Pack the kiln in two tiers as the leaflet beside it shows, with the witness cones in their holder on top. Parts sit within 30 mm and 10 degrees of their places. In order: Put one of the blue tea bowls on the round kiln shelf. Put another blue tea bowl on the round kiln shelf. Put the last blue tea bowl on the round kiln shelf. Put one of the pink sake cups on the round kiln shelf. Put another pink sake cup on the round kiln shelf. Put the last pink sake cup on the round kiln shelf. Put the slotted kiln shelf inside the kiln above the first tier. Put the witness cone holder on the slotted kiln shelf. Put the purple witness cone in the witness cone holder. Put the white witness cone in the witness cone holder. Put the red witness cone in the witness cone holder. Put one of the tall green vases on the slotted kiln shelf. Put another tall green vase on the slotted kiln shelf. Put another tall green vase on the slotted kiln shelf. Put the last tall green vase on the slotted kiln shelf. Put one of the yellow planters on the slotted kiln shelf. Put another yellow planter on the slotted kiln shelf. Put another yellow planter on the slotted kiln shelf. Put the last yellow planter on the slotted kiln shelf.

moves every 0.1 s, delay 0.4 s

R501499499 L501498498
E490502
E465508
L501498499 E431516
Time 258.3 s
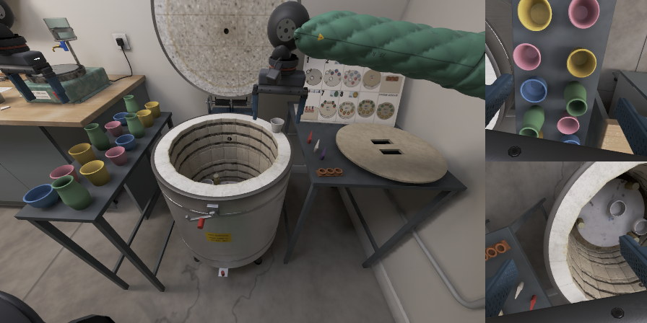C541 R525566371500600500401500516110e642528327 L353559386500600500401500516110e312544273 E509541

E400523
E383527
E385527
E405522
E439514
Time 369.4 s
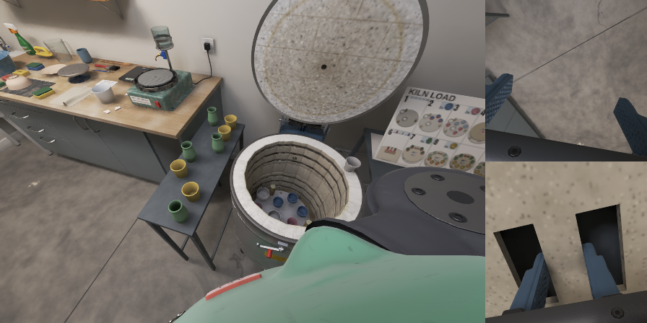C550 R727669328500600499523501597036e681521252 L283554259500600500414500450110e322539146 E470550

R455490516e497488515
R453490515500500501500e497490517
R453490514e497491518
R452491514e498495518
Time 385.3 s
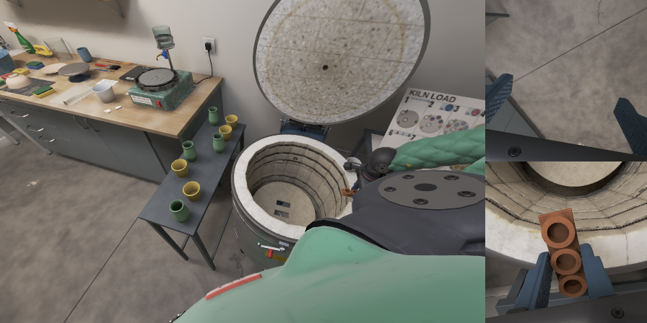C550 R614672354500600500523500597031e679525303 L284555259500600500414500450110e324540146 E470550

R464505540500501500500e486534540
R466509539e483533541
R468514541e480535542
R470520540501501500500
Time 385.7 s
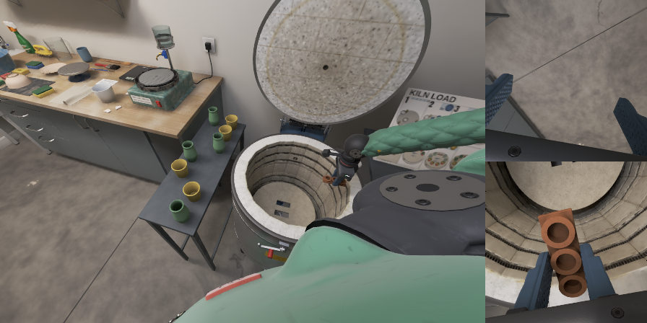C550 R598673370500600500524500597031e676538316 L284555258500600500414500450110e325540146 E470550

R476526537
R479532536501501500500
R485538533
R491543530
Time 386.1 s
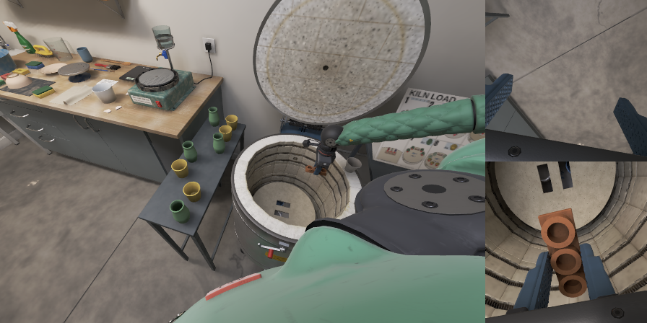C550 R584678387500600499525501597031e669551332 L284555258500600500414500450110e325540145 E470550

R496546526501501500500
R500547522
R502550520
R503549519500501500500
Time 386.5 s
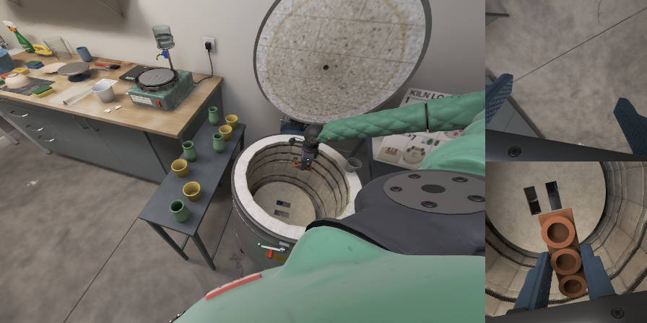C550 R576693402500600500526500596031e659564346 L285555258500600500414500450110e325540145 E470550

R502551517e471532521
R501551514501501500500e471531519
R502553511
R502554508
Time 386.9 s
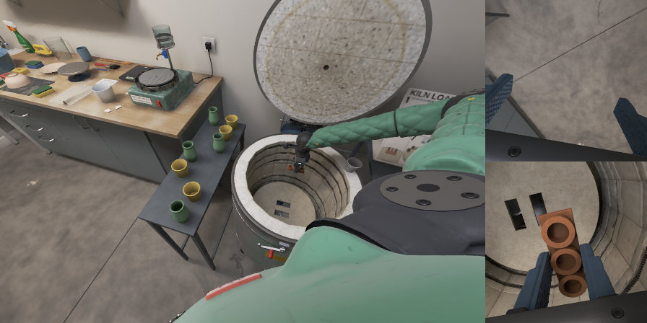C550 R576713411500600500527500596031e649576354 L285555258500600500414500450110e325540145 E470550

R502553505
R501553502
R501550501
R501545500
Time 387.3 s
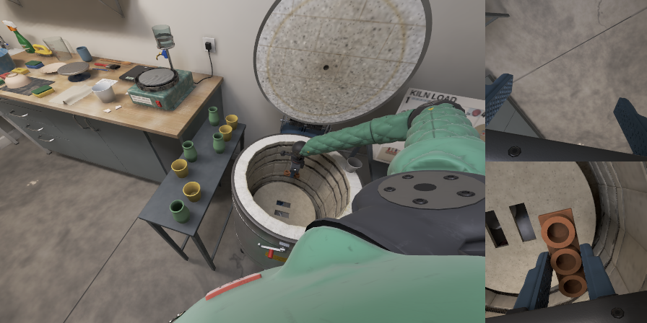C550 R576735417500600499529500596031e638589360 L285555258500600500414500450110e325540145 E470550

R502539499e474530504
R502531499
R501520499
hold
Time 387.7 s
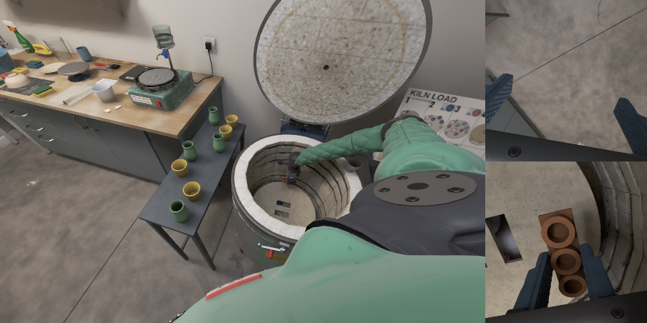C550 R576758419500600500529500596031e627604362 L285555258500600500414500450110e325540144 E470550

R501500500
hold
R500499500
R499504500
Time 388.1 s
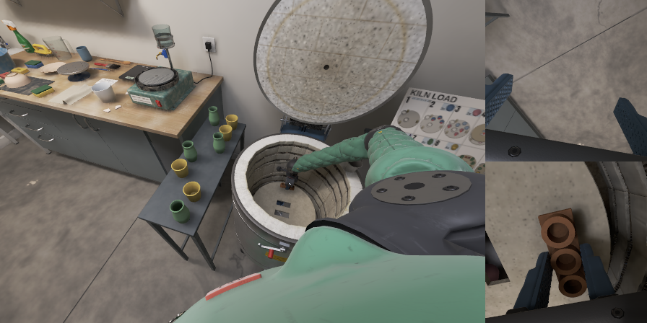C550 R576769418500600500529500596031e622611362 L285555258500600500414500450110e325540144 E470550

R499513500
R499518500
R499516500
R500510500
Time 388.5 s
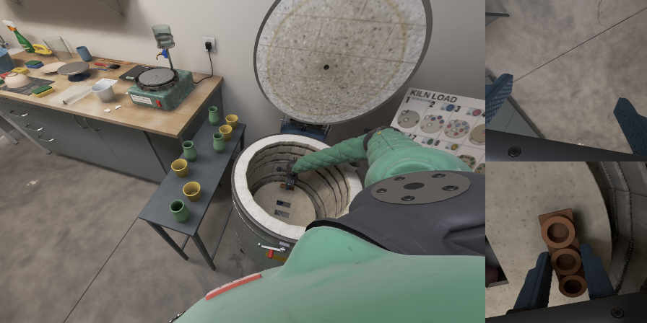C550 R576769419500600500529500596031e621611362 L285555258500600500414500450110e325540145 E470550

R500504499
hold
hold
hold
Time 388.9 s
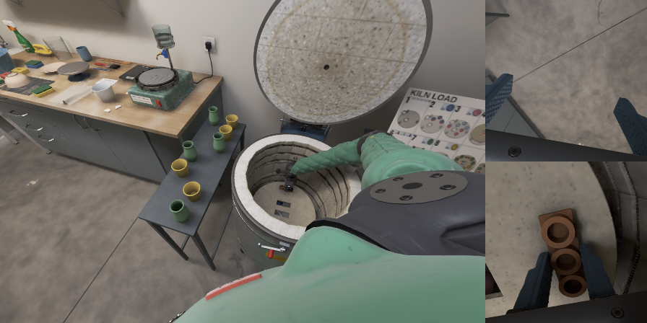C550 R576776419500600500529500596031e617617361 L285555258500600500414500450110e325540144 E470550

R501500499500501500535
hold
R501500500500500500500
hold
hold
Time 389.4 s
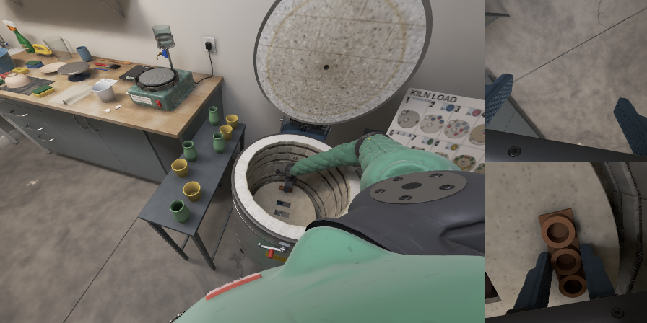C550 R576777419500600500529500596031e617617362 L285555258500600500414500450110e325540145 E470550

R501499499
R501491499
R501476499
R501461501
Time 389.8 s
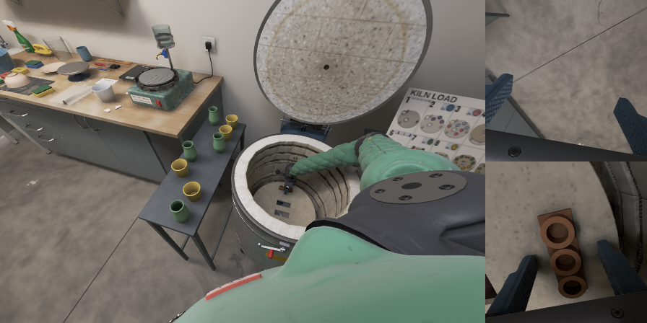C550 R576777419500600500529500596066e617617361 L285555258500600500414500450110e325540144 E470550

R500451500
R500444499
R500444498e524463500
R500444497499499500500e523465498
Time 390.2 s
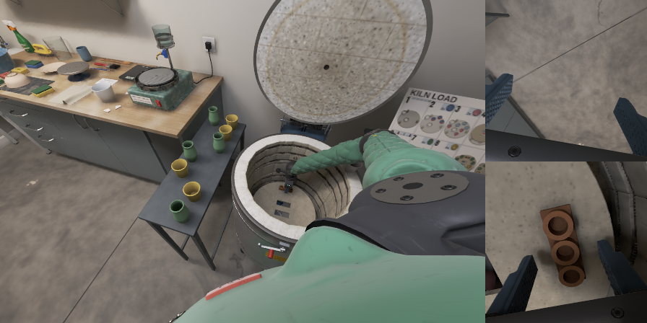C550 R576769419500600500529500596066e622610362 L285555258500600500414500450110e325540144 E470550

R500444494e524466495
R500442492499499501500e525465493
R500442490500498501500
R500443488
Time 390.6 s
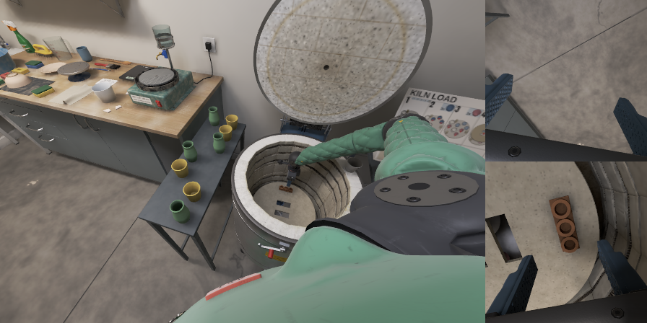C550 R576746418500600500528500596066e634594361 L285555258500600500414500450110e325540145 E470550

R500445485499499500500
R500446484499499500500
R500446482499498500500
R501446482
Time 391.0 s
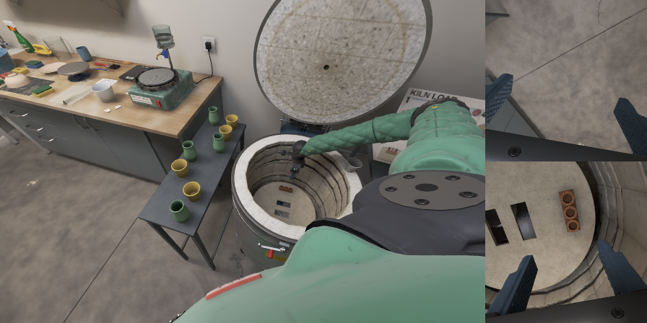C550 R576722414500600501526499596066e646579356 L285555258500600500414500450110e325540145 E470550

R502446481500498500500
R506447478
R511449475499498500500
R518453472
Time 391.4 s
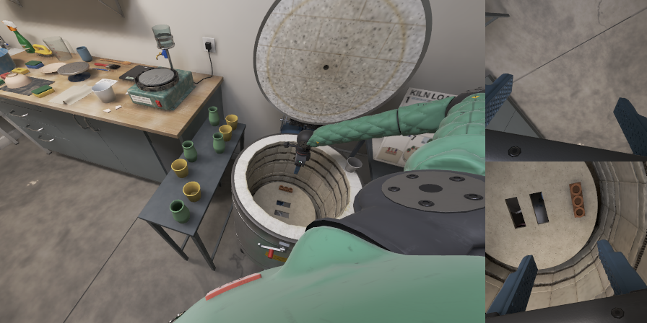C550 R575699408500600500524500597066e656567348 L285555258500600500414500450110e325540145 E470550

R523459470499498500500
R530465467
R535471466500498501500e521471459
R540477464e520472455
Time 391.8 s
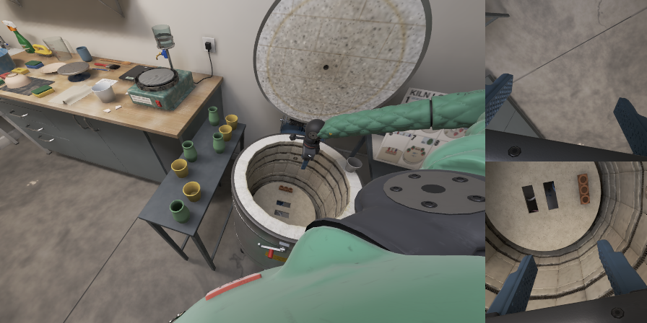C550 R579678398500600500522500598066e666554337 L285555258500600500414500450110e325540145 E470550

R542483464500498500500
R544489464499498500500
R545493466
R546497467500499500500
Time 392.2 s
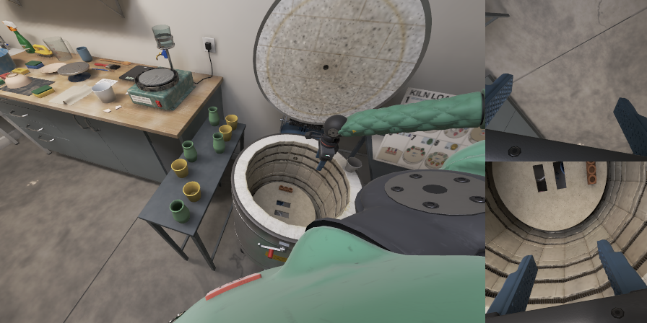C550 R593666384500600501520499598066e676540318 L285555258500600500414500450110e325540145 E470550

R546500467500498500500e505475466
R546501468e505478465
R547501467500499500500e503477466
R548502466500498500500e501477468
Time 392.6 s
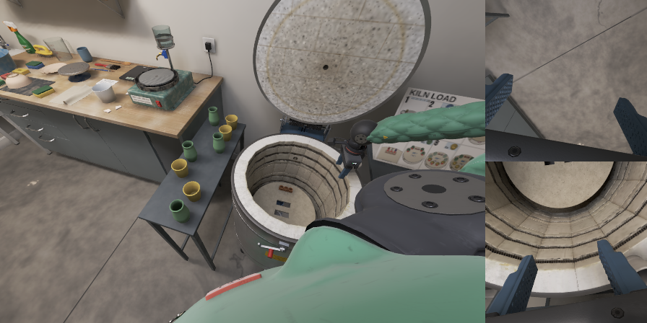C550 R612663370500600500517500598066e680527301 L284555258500600500414500450110e324540146 E470550

R548502466e499478472
R546502468499499500500e499480474
R547501468500499500500e497481476
R546502468500499500500e497482477
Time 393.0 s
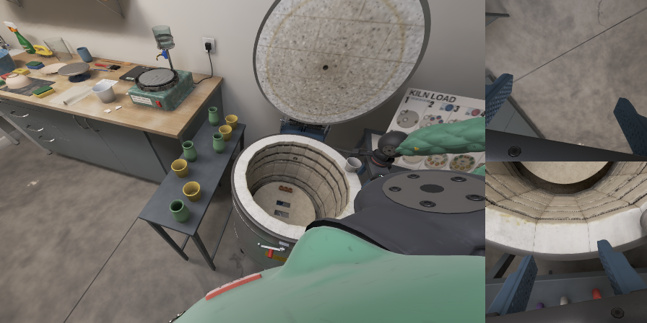C550 R631664357500600500515500599066e681517286 L284555259500600500414500450110e324540146 E470550

R543501470500499500500e497485479
R538501473e497489483
R533501477e497491487
R523501484e498495492
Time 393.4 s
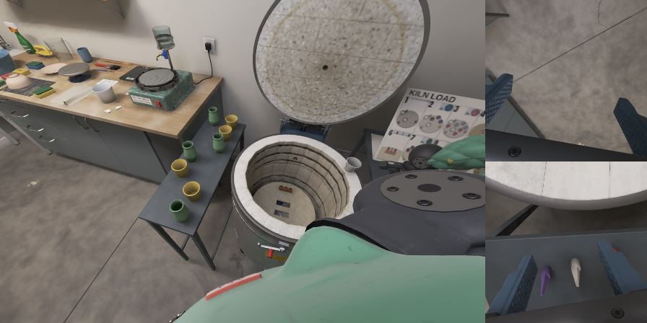C550 R650665344500600500513500599066e680509275 L284555259500600500414500450110e324540146 E470550

R511500492e500498495
hold
hold
hold
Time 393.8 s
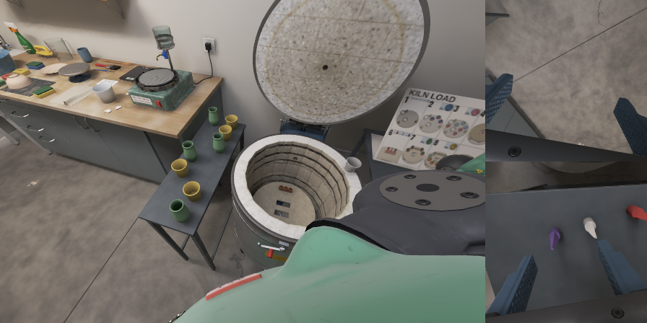C550 R664665335500600500513500599066e679504269 L284555259500600500414500450110e324539147 E470550

R500501498500492500495
R499502497500485500500
R498503498500482500500
R498502499500483500495
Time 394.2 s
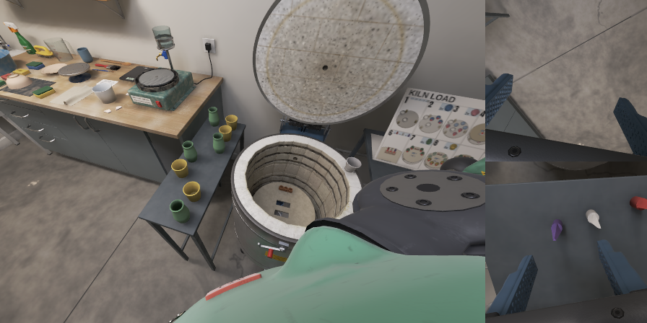C550 R664666334500600500513500599066e679505269 L284555259500600500414500450110e324539146 E470550

R499502498500483500500e500501504
R499502498500482500495
R499503498500482500500
R499502498500482500495
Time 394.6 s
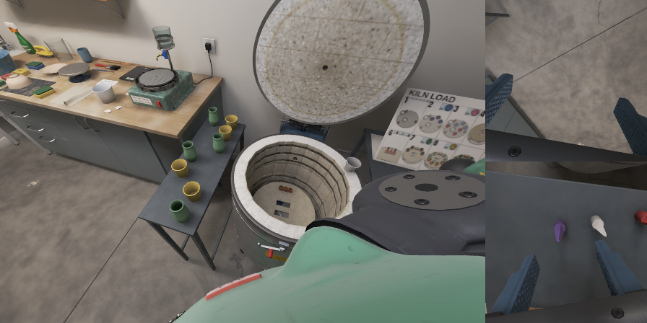C550 R663667334500600500489500599056e679504271 L284555259500600500414500450110e324539147 E470550

R499502498500482500500e500501504
R499504498500483500495
R498509497500485500500
R497515497500488500500
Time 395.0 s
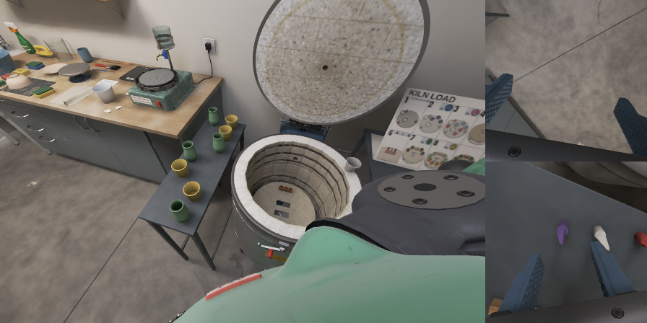C550 R663668333500600500464500593046e679504274 L284555259500600500414500450110e324539146 E470550

R497523497
R498529498500498500500e505522518
R499529498e505523516
R500523499e504519512
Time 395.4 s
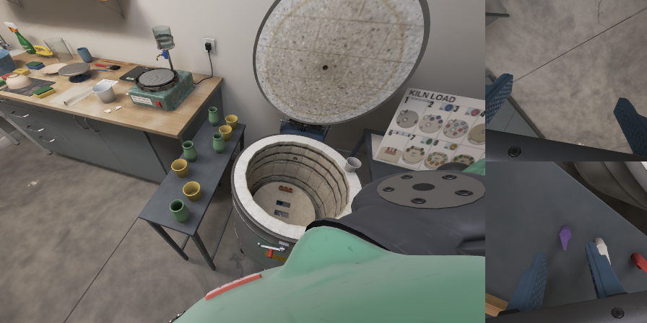C550 R662672332500600500444500583041e679506277 L284555259500600500414500450110e324539147 E470550

R501512499e502510508
hold
hold
hold
